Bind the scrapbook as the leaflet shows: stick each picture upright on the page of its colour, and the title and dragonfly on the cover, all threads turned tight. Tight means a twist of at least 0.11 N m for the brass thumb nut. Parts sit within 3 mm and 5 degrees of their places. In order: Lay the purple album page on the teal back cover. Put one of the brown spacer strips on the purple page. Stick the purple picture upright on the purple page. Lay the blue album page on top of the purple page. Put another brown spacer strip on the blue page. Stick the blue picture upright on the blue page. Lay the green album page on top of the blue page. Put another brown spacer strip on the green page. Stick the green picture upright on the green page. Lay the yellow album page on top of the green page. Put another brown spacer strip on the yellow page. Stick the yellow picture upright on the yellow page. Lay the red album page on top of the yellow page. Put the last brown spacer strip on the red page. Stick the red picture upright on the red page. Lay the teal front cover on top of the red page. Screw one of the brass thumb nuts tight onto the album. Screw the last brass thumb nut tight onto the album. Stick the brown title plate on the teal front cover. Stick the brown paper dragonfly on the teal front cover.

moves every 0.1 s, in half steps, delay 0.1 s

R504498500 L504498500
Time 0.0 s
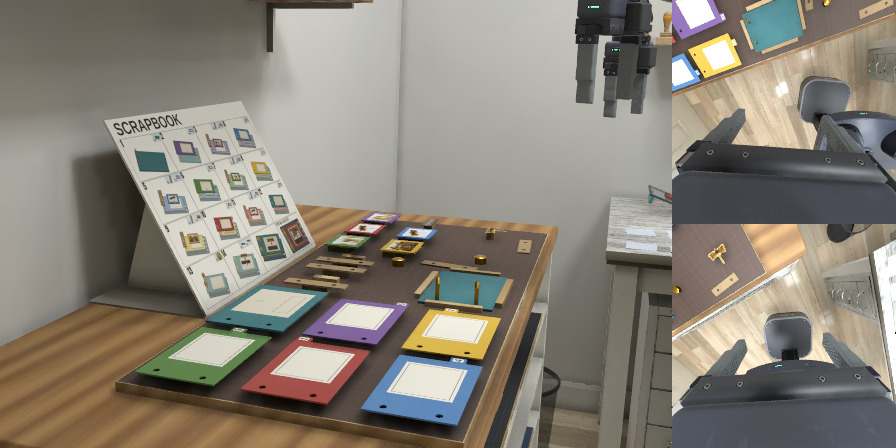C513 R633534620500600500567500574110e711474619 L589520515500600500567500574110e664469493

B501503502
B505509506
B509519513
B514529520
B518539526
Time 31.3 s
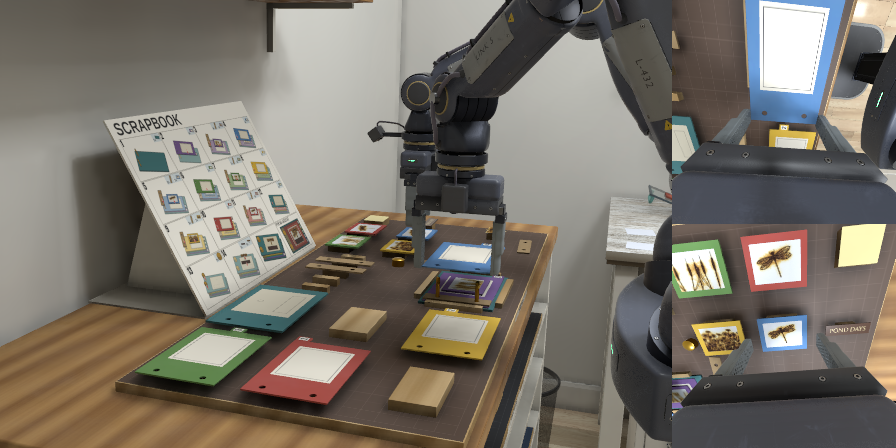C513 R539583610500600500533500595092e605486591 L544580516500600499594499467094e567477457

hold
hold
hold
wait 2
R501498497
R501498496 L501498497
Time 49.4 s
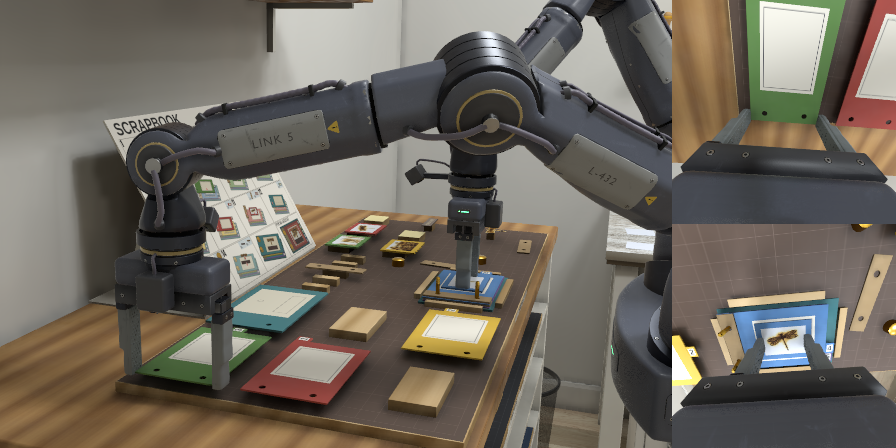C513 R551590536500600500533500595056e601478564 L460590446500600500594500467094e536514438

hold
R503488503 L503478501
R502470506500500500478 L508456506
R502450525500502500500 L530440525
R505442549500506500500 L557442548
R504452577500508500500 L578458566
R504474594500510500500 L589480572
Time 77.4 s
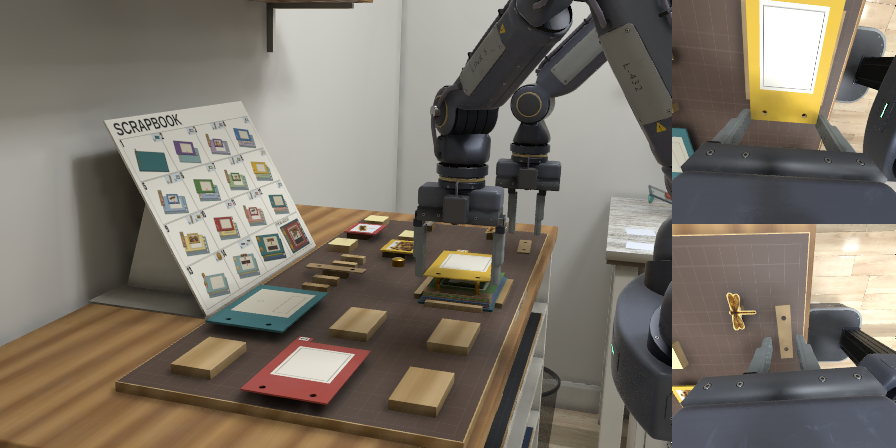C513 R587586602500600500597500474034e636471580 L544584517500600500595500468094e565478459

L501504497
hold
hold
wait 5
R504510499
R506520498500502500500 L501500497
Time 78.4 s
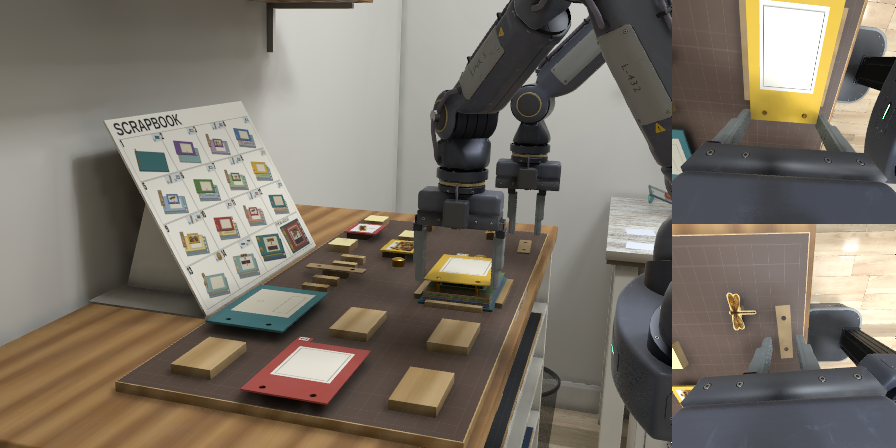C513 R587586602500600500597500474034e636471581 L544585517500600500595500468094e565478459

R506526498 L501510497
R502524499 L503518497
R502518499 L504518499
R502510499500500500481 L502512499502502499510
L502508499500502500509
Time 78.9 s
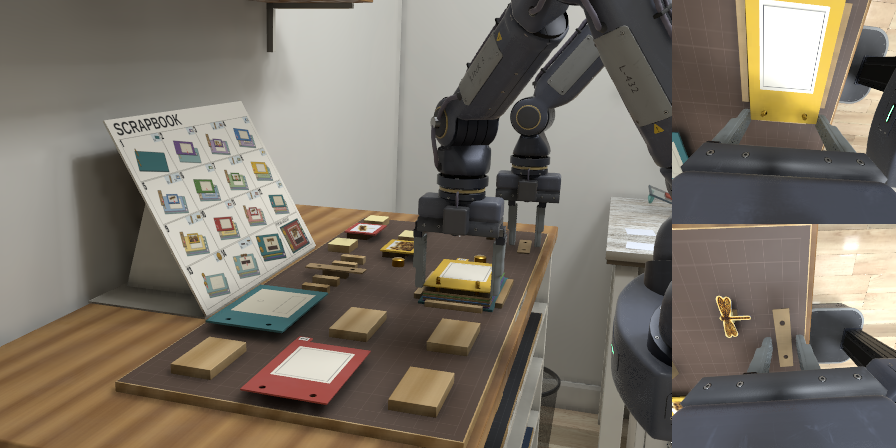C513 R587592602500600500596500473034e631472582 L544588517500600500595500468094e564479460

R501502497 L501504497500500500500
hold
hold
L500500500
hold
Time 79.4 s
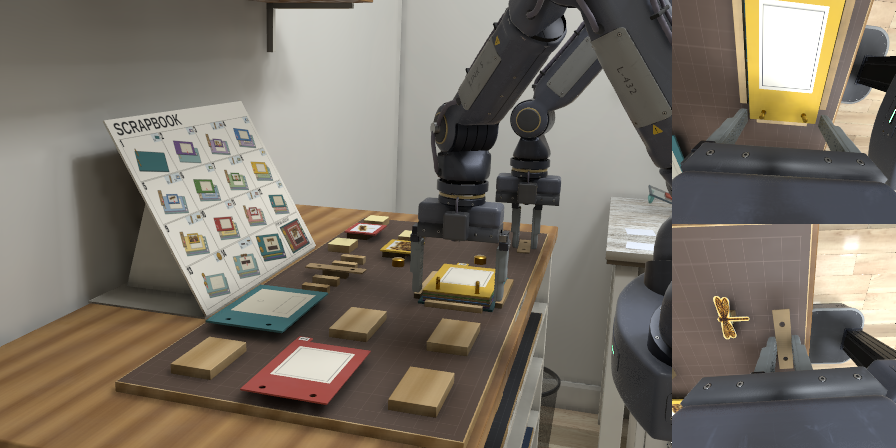C513 R587593602500600500596500473021e631472582 L544589517500600500595500467103e563479460

hold
R502498499500500500490
hold
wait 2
R501478497 L501482497
R501456496501498502500 L497464492500500500505
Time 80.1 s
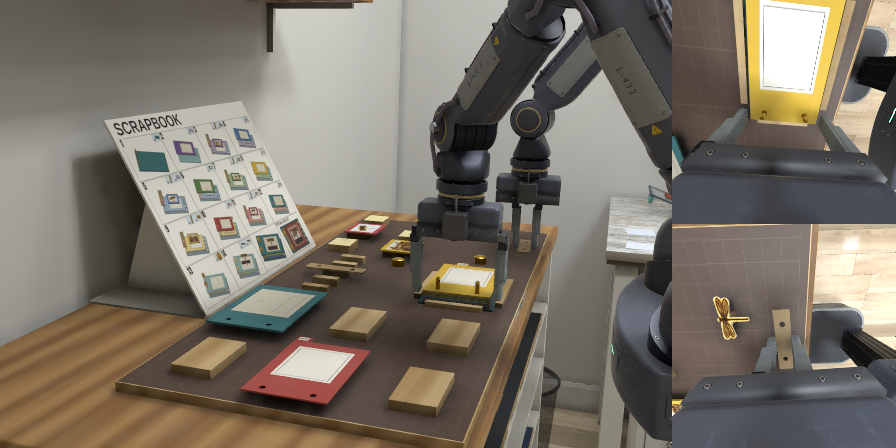C513 R587592602501600500596499473021e632472582 L544588517500600500594500467103e564479460

R490436478501488502500 L482450468
R478432457500476500500 L465452442
R464448428499462498500 L449468423
R455474408500454500500 L444486414
R448492395500450500500 L440496409
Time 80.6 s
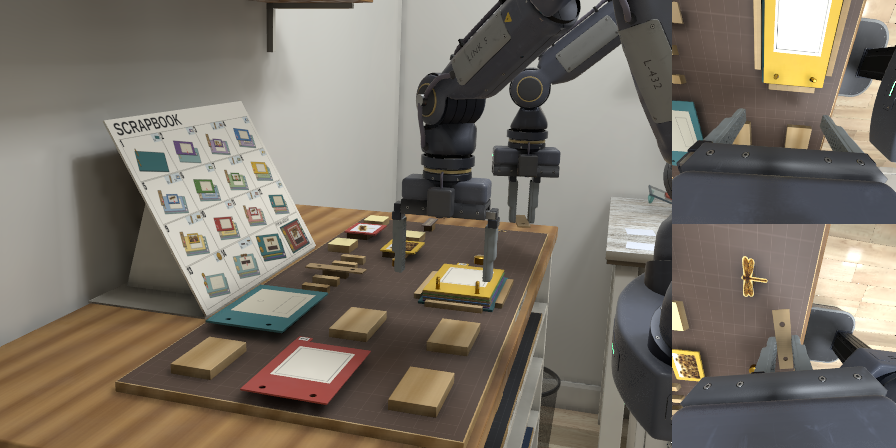C513 R581579589500600500600500497021e640470578 L534578502500600500594500467108e569476447

R447498393500448500500 L440498409
R448498395498446501500 L441498411
R448498395498446501500 L442500408
R448498395498446501500 L443500410
R448498395498446501500 L443500410
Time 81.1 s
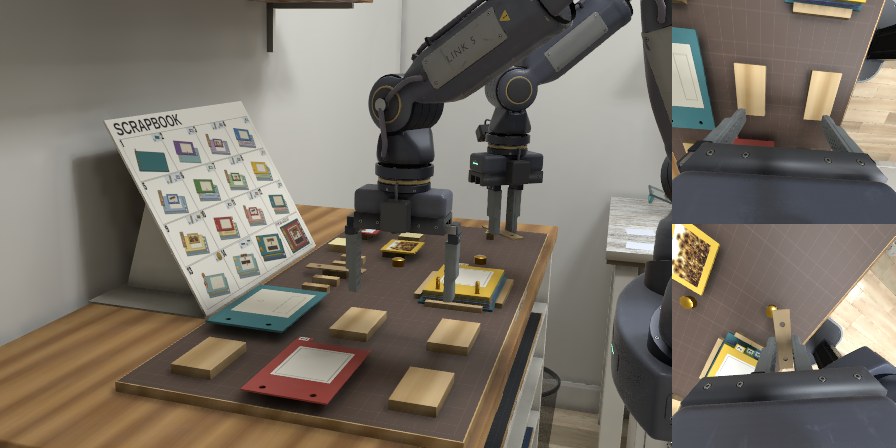C513 R567578562500600500590500544021e626470573 L519578479501600500594500467108e570477438

R448500395498446501500 L441498411
R449500397501446502500 L441498411
R449500397501448502500 L441498413
R449498399498448501500 L443500412
R449498399498448501500 L443498412
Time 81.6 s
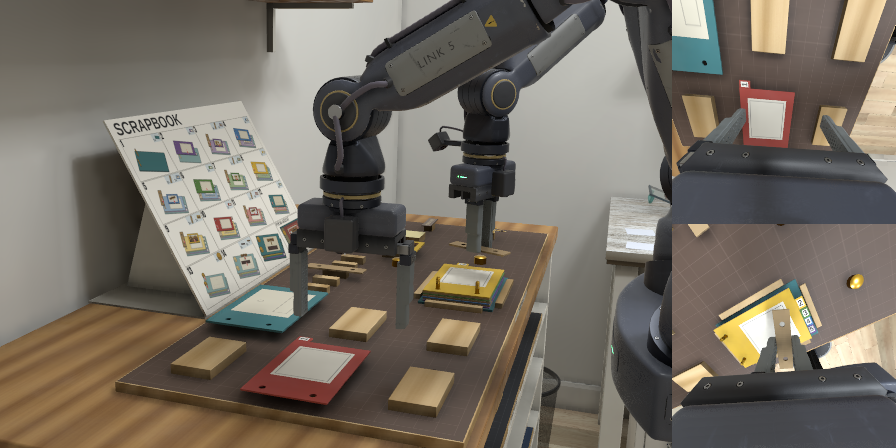C513 R553578535500600500559500581021e609474564 L503578456501600500594499467108e567481432

R453502404498452501500 L444500414
R466510427500464500500 L446504419
R478518455500474500500 L451510426
R491514482 L470520451
R499504496499496503500 L488528479
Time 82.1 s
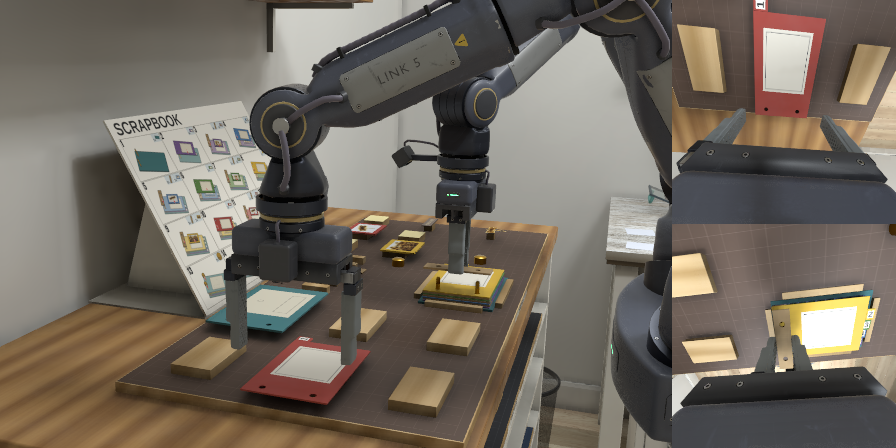C513 R544581518501600500533499594021e597479556 L489581436501600500594499467108e559488428

R503498501 L499520496
L503506501
hold
hold
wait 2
R503500503 L503498503
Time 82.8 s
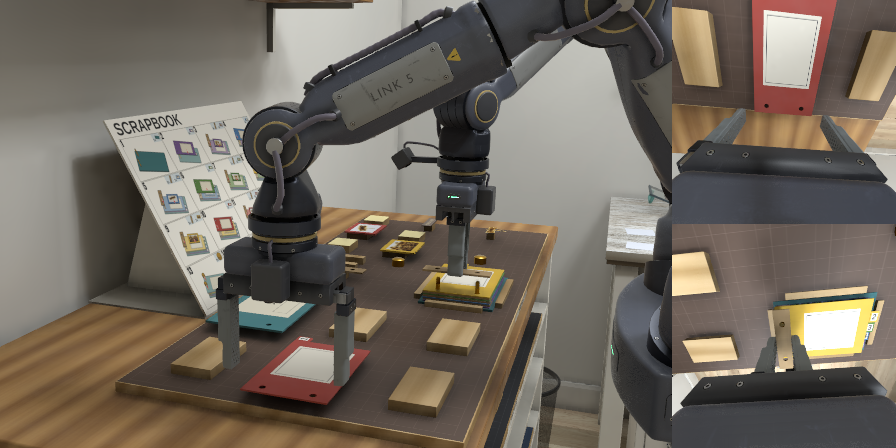C513 R544581518500600500533500595021e598479556 L489584435500600500595500467108e558489428

L504496505
R503498503
R503498503
hold
hold
hold
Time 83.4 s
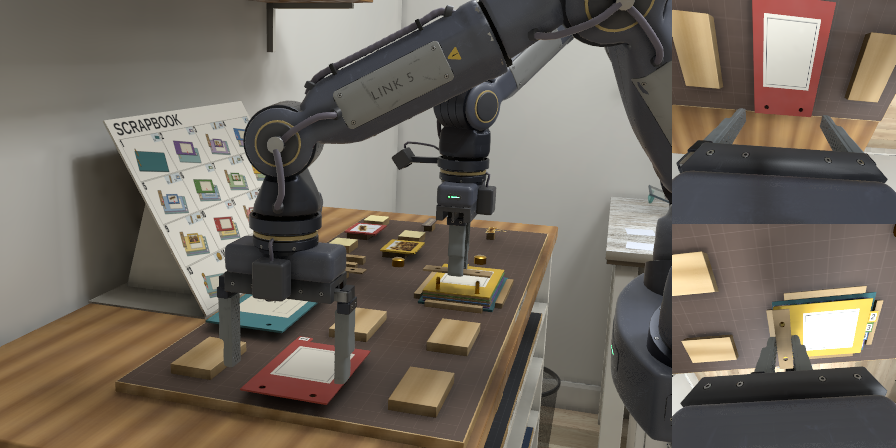C513 R544581519500600500533500595021e598479556 L489584436500600500595500467108e558488428

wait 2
R504502501
R504506499
R504510499
R503510501
R503510501
R503510501
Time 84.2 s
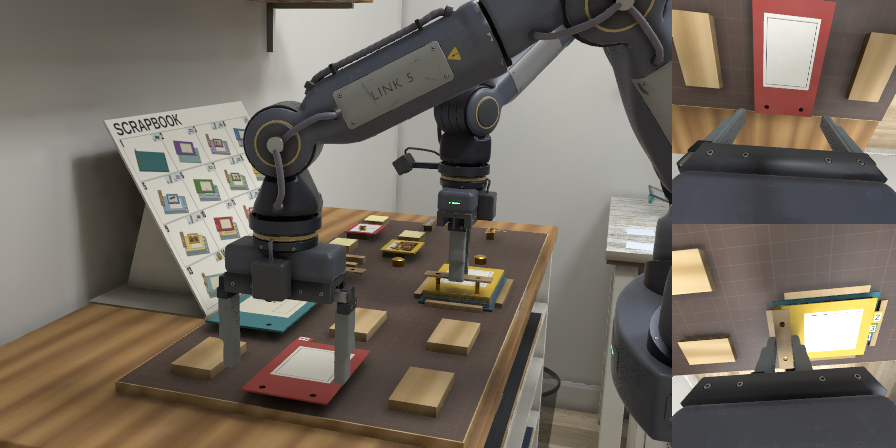C513 R545584518500600500533500595021e597479556 L489584436500600500595500467108e558488428

hold
hold
hold
R501508502
R501516502
R503516501
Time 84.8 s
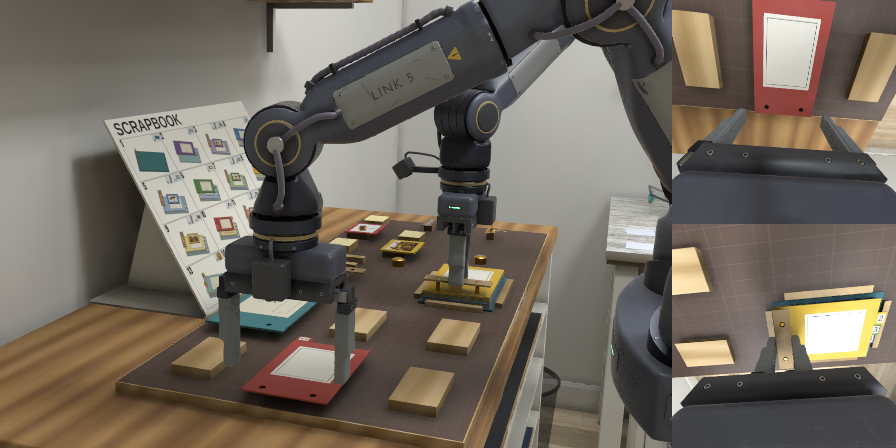C513 R544586518500600500533500595021e595480555 L489584436500600500595500467108e558488428

R503510501500498500510
R503506501500498500509
hold
R503500501
hold
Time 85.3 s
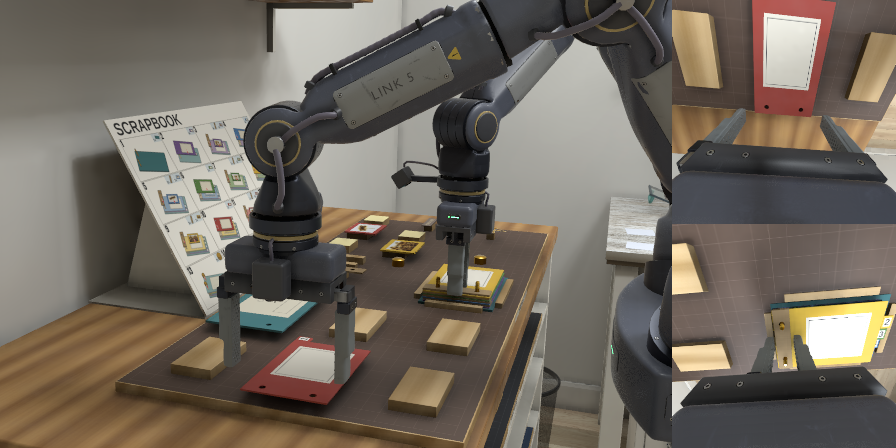C513 R544588519500600500532500595031e595481555 L489584436500600500595500467108e558488428

hold
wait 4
R503482503
R501464510498500501540
R493452539498500501540 L503498501
R486456573500502500540
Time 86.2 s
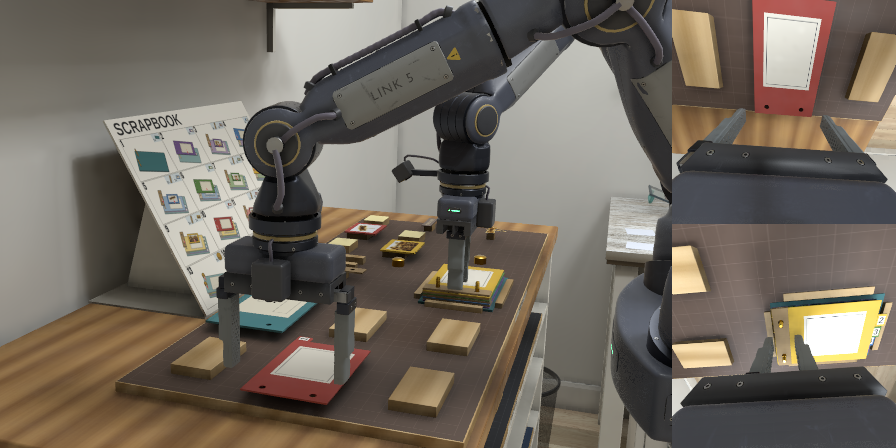C513 R544583520500600500532500595030e598479558 L489584436500600500595500467108e558489428

R481470596500502500540
R482488604500500500540
R479496609500500500539
R479498609
R479498607
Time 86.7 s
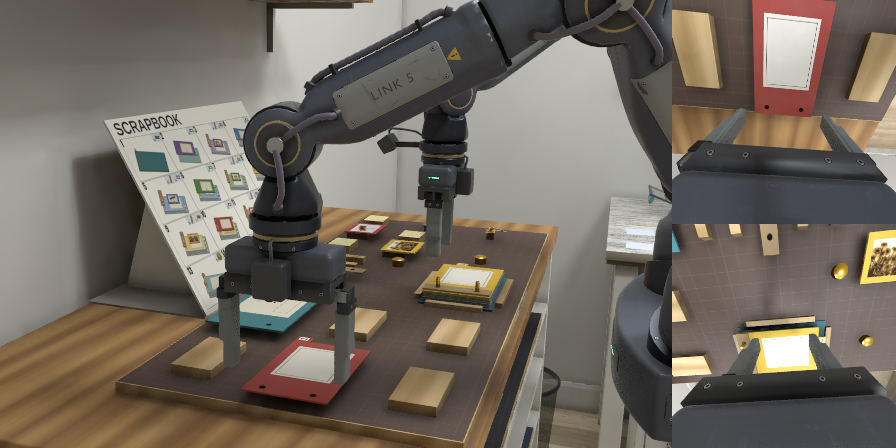C513 R539578545500600499533501595071e602479570 L489584436500600500595500467108e558489428

R480500611
R479500609
R479500609
R481502607
R482508598
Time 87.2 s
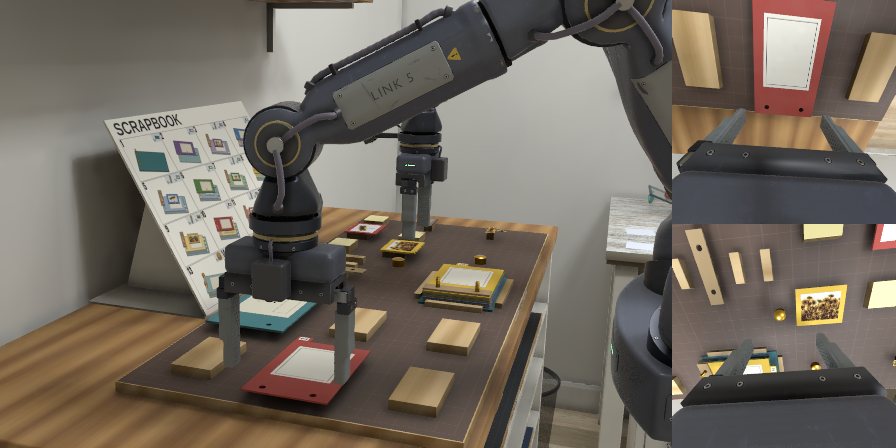C513 R533578573500600499532501595092e602483580 L489584436500600500595500467108e558489428

R488518568
R494526536
R500520511
hold
hold
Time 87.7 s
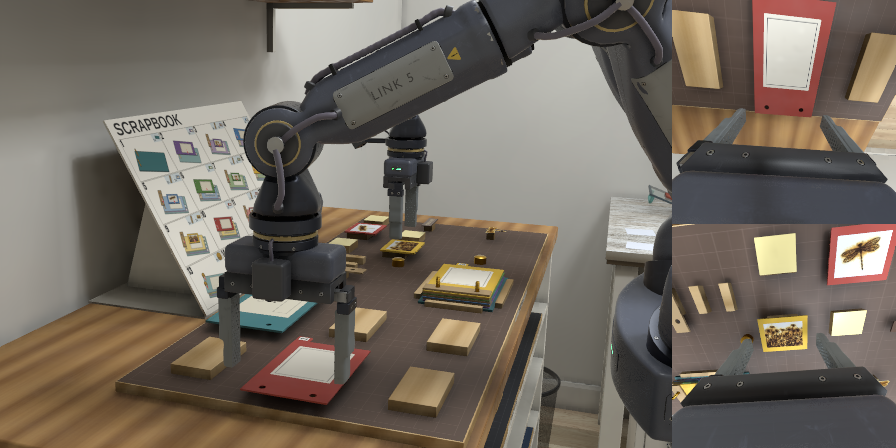C513 R530583585500600499532501595092e599486584 L489584436500600500595500467108e558489428

hold
hold
hold
hold
R502498499
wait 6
R502508499
R502520499
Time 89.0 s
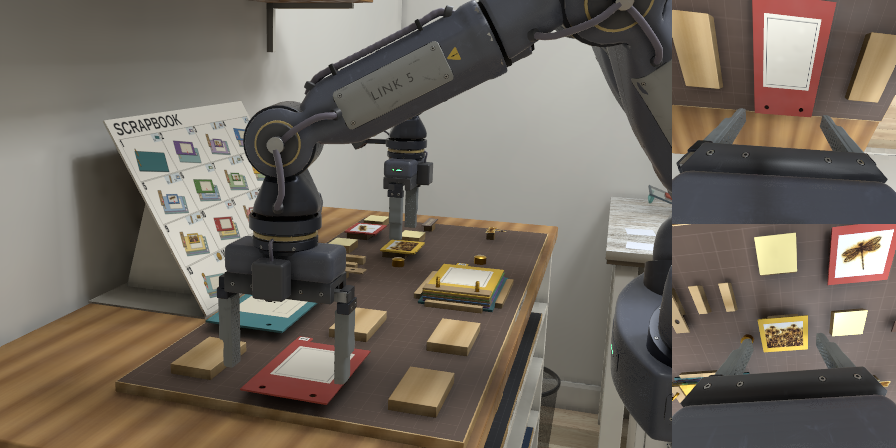C513 R530583585500600500533500595092e599486584 L489584436500600500595500467108e558489428

R503526501
R503524501
R503518501
R502510499500500500480
R503504501
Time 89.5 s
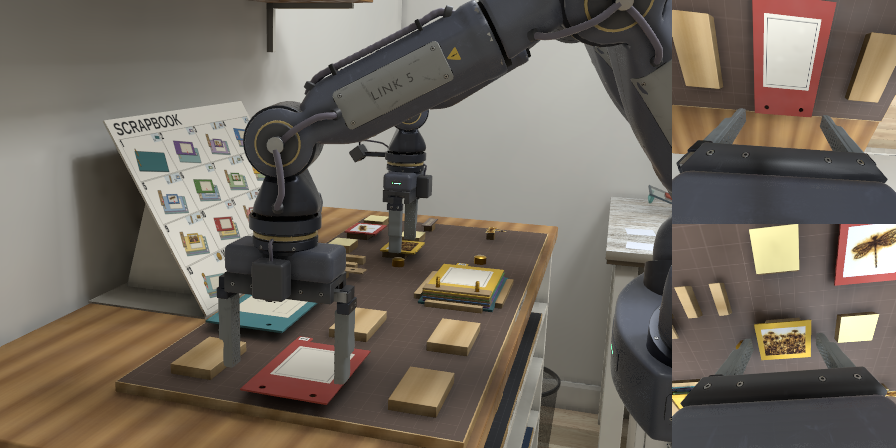C513 R530589585500600500533500595092e597488584 L489584436500600500595500467108e558489428

R503502501
hold
hold
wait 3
R504482499500500500490
R504464494
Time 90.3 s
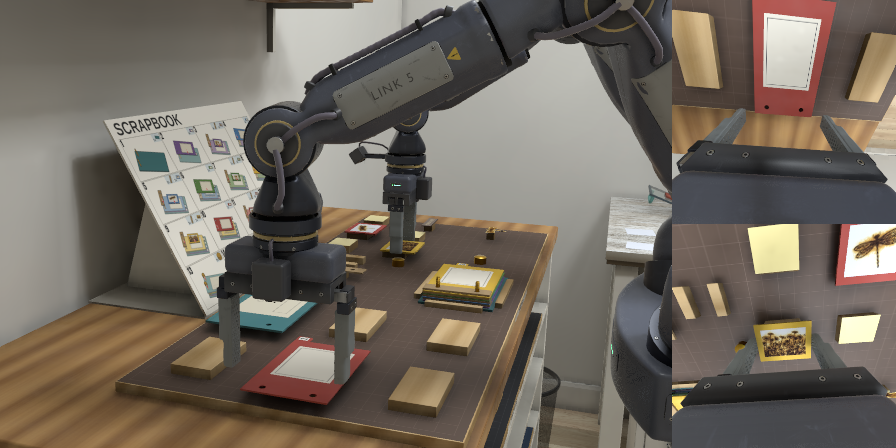C513 R530589585500600500533500595078e597488584 L489584436500600500595500467108e558489428

R513448472
R523448445
R534462422e530470477
R540480409e524476477
R543494406
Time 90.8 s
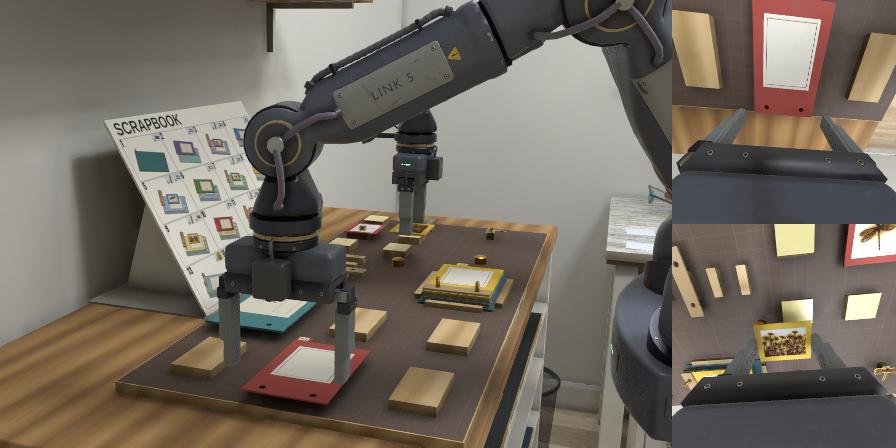C513 R535579573500600500533500595077e604481579 L489584436500600500595500467108e558489428

R543498400
R542498404
R542498404
R542502404
R538508415
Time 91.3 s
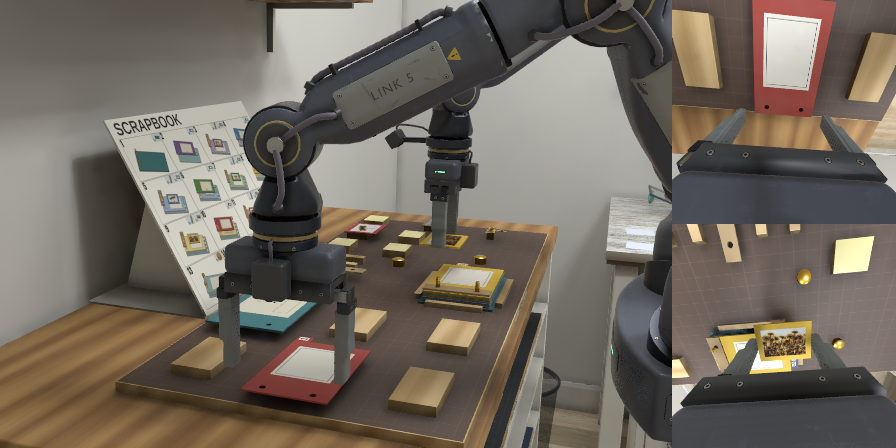C513 R546578548500600500533500595077e607476570 L489584436500600500595500467108e558489428

R527518439
R516526469
R507520491
hold
hold
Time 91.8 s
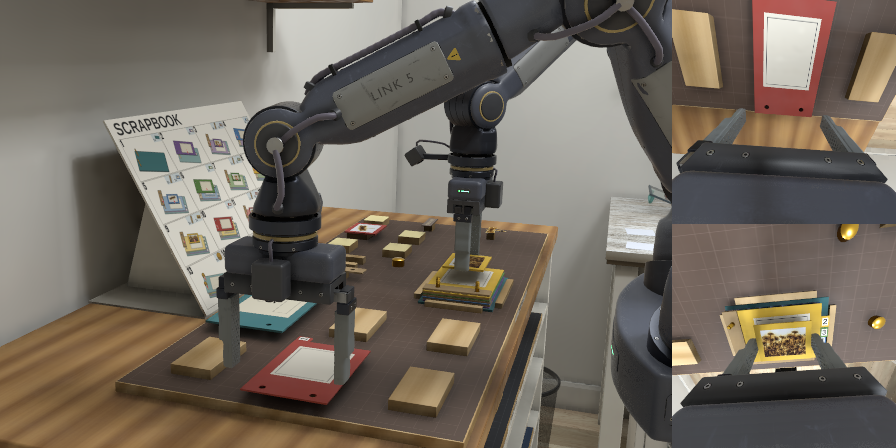C513 R550583536500600500533500595077e605476567 L489584436500600500595500467108e558489428

R503498501
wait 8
R503508501
R504516499
R504520499
R502518499
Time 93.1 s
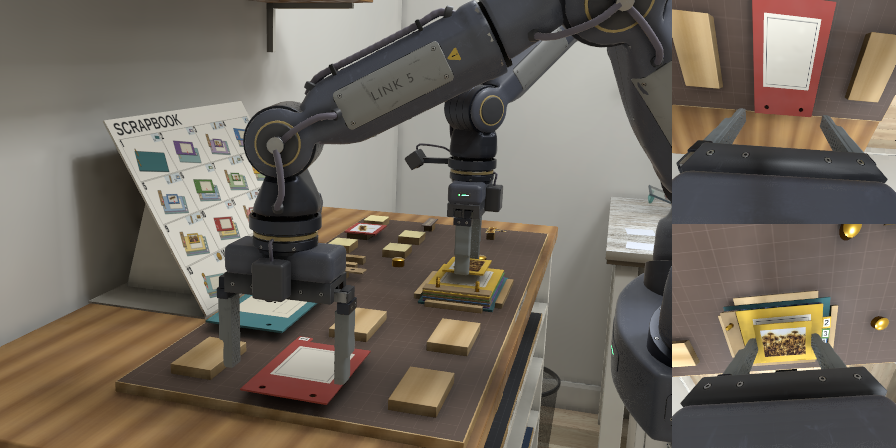C513 R551585536500600500533500595077e603477566 L489584436500600500595500467108e558489428

R501512502
R503508501500500500510
R503504501500500500508
hold
hold
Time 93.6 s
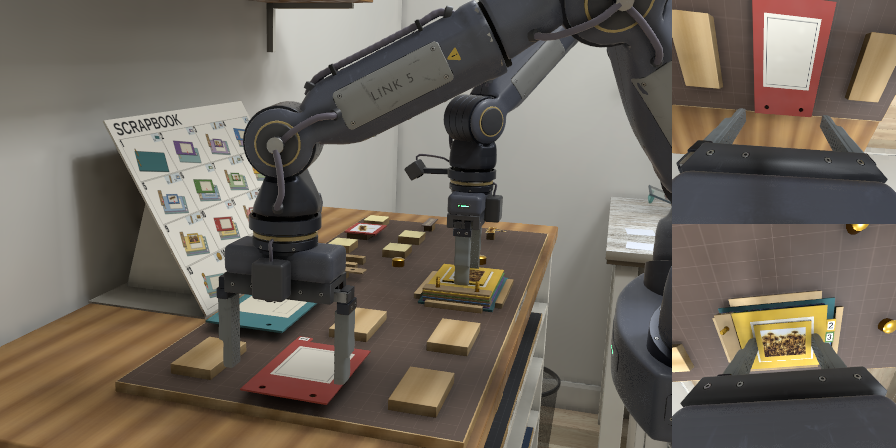C513 R551588536500600500533500595087e602478566 L489584436500600500595500467108e558489428

R503496501
R503488501
R502480499501500502471 L503500501
R502482499 L502508499
R503490501 L502518499
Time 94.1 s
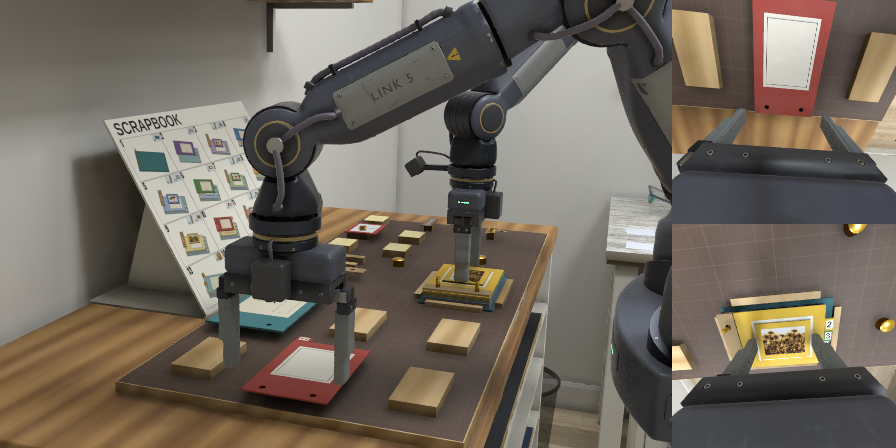C513 R551585536500600500533500595064e604477566 L489584436500600500595500467108e558489428

R501500502 L502524499
R501504502 L503522501
R503508501 L503516501
R504510501 L501508502501502502480
R503512501 L503504501
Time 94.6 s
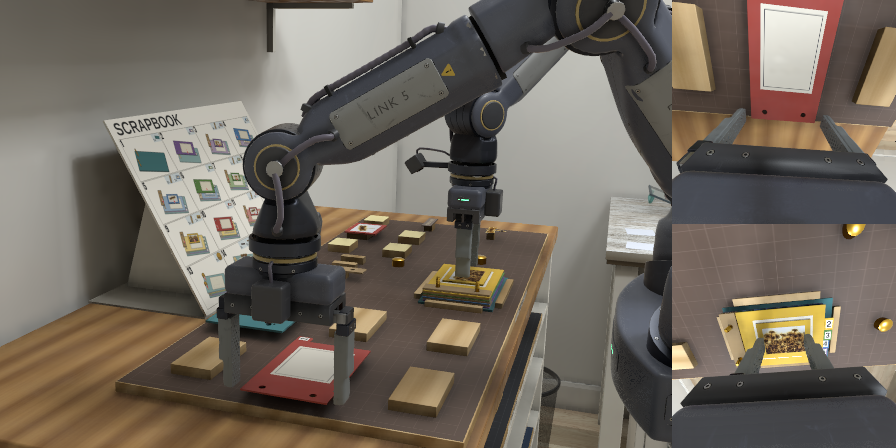C513 R551586536500600500533500595056e603477566 L489590436500600500594500467108e556491428

R503510501 L503502501500500500500
R503506501
hold
hold
hold
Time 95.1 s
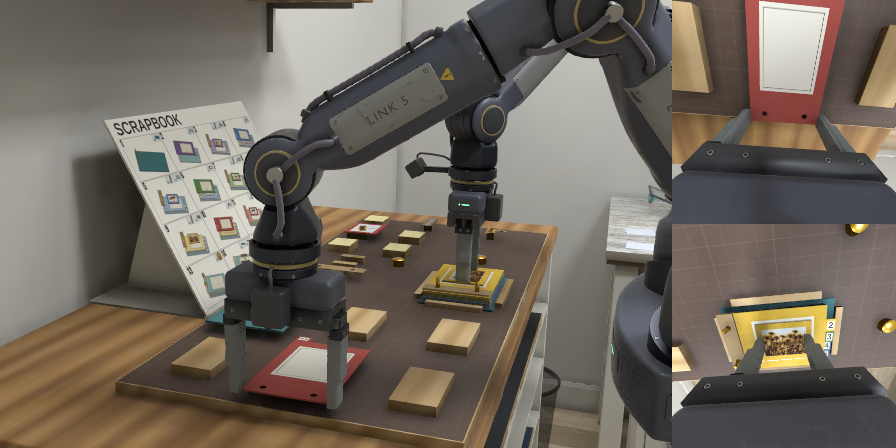C513 R551587536500600500533500595056e602477565 L489590436500600500594500467094e556491428

hold
R501488504 L503476501500500500490
R500470511500500500536 L506454506
R488454538 L521440531
R475454568 L542444559
R466470589 L557462582
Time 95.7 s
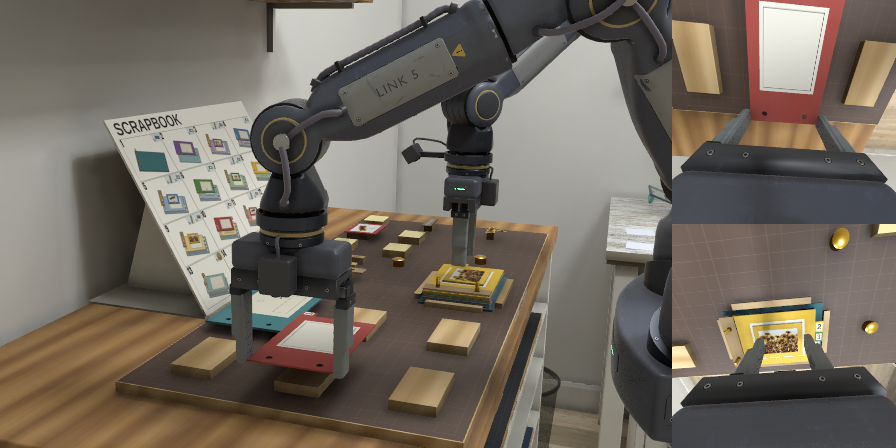C513 R548580543500600500533500595064e607476569 L493581441500600500594500467094e562485429

R461488599 L566480596
R461498599 L566494597
R458500602 L569498599
R458500604 L569498599
R460500603500500500500 L569498599
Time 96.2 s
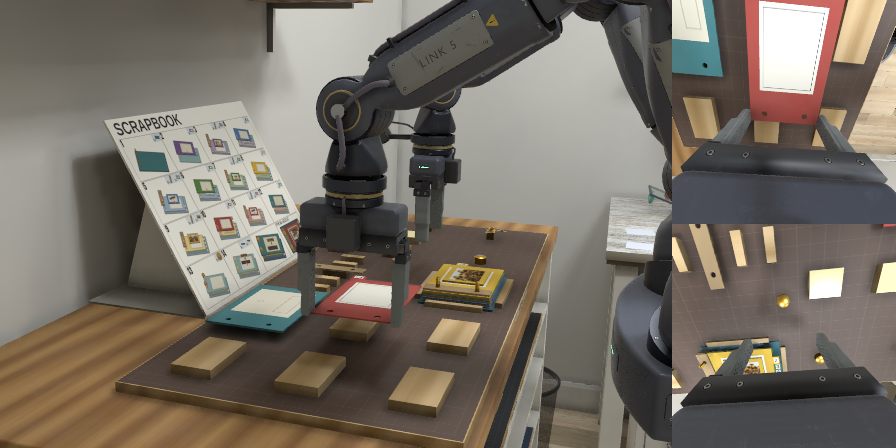C513 R537579569500600500533500595092e604480578 L510578466500600500594500467094e569478435

R461498599 L566498597
R460498601 L569498599
R459500599 L566498597
R459500599 L566500597
R459500599 L569500599
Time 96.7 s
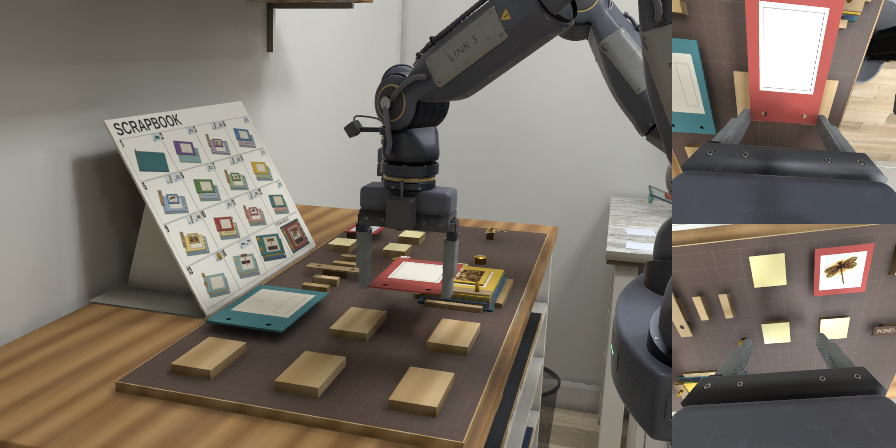C513 R526579595500600499532501595092e597489586 L526578491500600500594500467094e570476443

R460498601 L569498599
R460502597 L568498595
R464506589 L564502590
R476518559 L547512568
R488526532 L530520542
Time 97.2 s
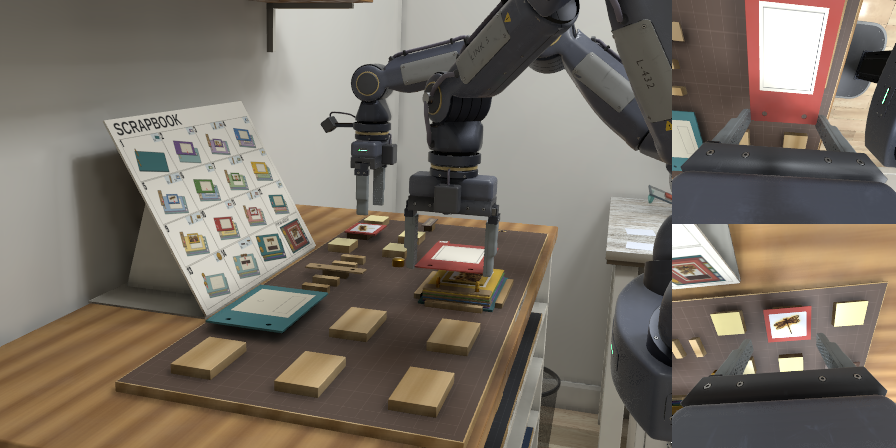C513 R516580618500600499533501595092e588503594 L542579515500600500594500467094e568476455

R496520508 L515514518
L506506504
R501498497
L501498497500498500500
hold
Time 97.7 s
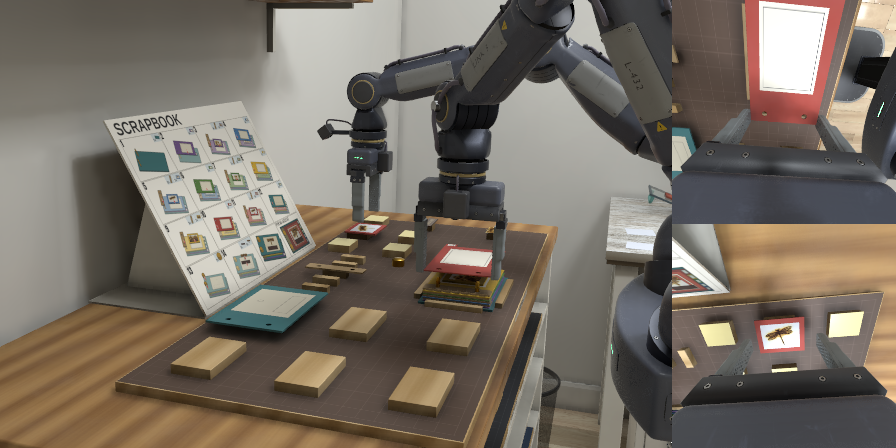C513 R515583620500600500533500595092e587505594 L544581517500600500595500467094e567477458

R502498499
hold
hold
R501498497 L501500497
R501496496 L499500496
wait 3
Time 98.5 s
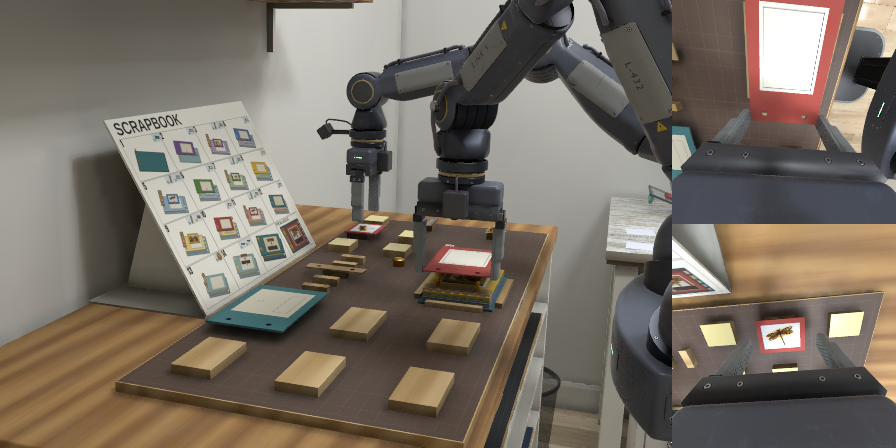C513 R515583619500600500533500595092e587504594 L544581517500600500595500468094e567477458

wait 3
L503502497500502500500
L503506497
L503510497
L501510497
L501510497
L502510499
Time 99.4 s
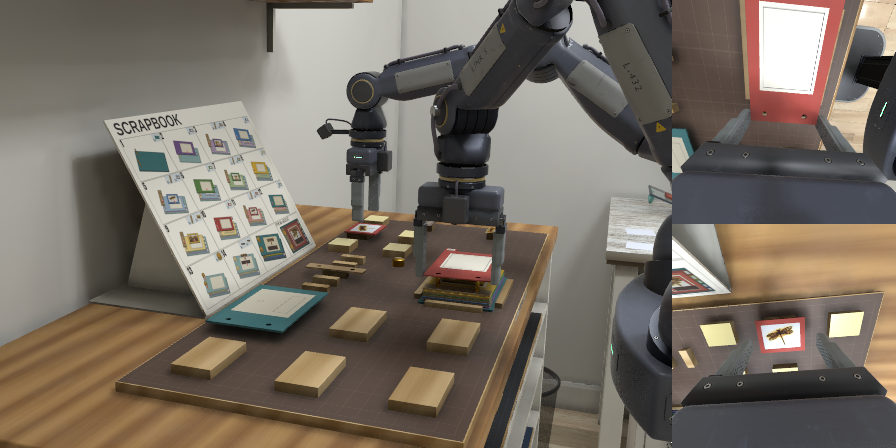C513 R515583619500600500533500595092e587504594 L544584517500600500594500467094e566478458

hold
hold
hold
L501504497
L501512497
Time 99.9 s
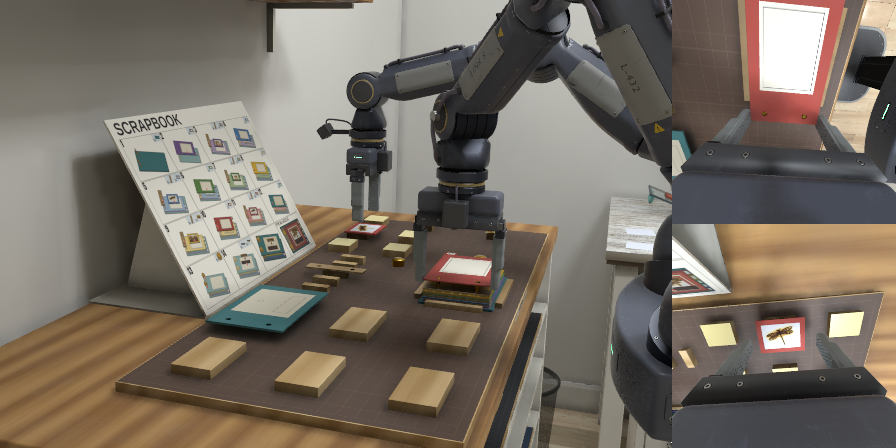C513 R515583619500600500533500595092e587504594 L544585517500600500594500467094e565478459

L501512497
L502508499500500500510
L502506499500500500508
hold
hold
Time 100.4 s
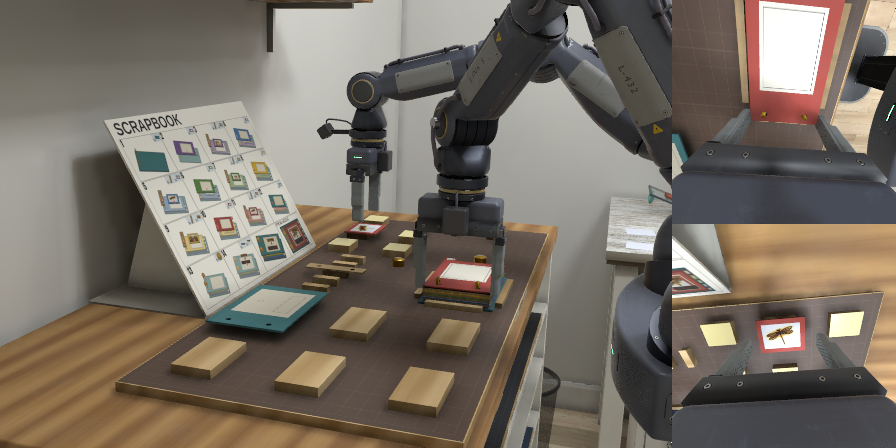C513 R515583619500600500533500595092e587505594 L544587517500600500594500467096e564478460

L502502499
hold
hold
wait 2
L500480500
L493464505500500500506
